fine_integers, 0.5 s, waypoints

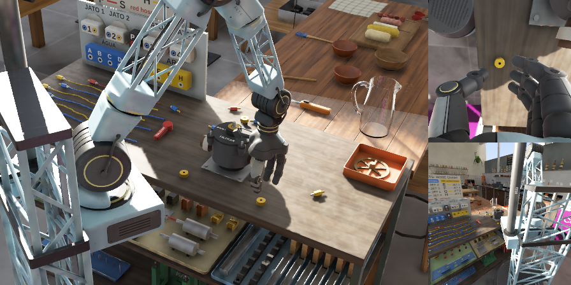R 552 1 910, -1 0 -100, 85 52 -1, 40, tips 0 -33 176, 30 30 178, 0 31 178, -30 30 178. Base. Camera -321 -1158 2010, 43 71 -56, 87 -50 4
55184,111,91018,-15290,-27373,77,3977,0,-3252,17602,3034,3008,17811,0,3054,17807,-3034,3032,17825,0,0,0

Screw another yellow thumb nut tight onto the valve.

55118,-233,86882,-15183,-27500,-2,3988,0,-3286,17599,3034,2957,17839,0,3098,17832,-3034,3112,17871,4,9,1
